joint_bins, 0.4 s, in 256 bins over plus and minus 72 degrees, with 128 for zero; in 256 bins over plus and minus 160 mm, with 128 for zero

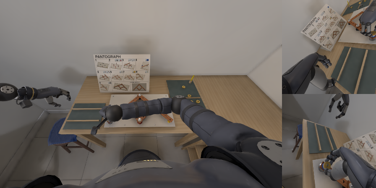R joints 52 5 -87 104 24 -76 55, 386 156 69, -1 0 -100, 74 67 -1, 16, tips 14 32 124, 25 64 126, 5 62 125, -10 42 56, -22 41 51. L joints 97 81 -114 95 115 -42 -43, 502 413 152, 0 0 -100, -74 68 0, 41, tips 15 -19 124, 24 -75 125, 6 -75 125, -10 -40 65, -21 -39 59. Torso joints 736. Base. Head -9 53. Camera 124 -11 639, 60 -9 -80, -15 -99 0

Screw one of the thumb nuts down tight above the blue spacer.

120 104 128 110 108 77 192 3 130 129 128 128 128 128 128 128 128 127 129 128 128 128 128 128 128 128 128 128 128 128 110 128 128 128 128 128 128 128 128 128 128 128 128 128 128 128 129 128 128 128 128 128
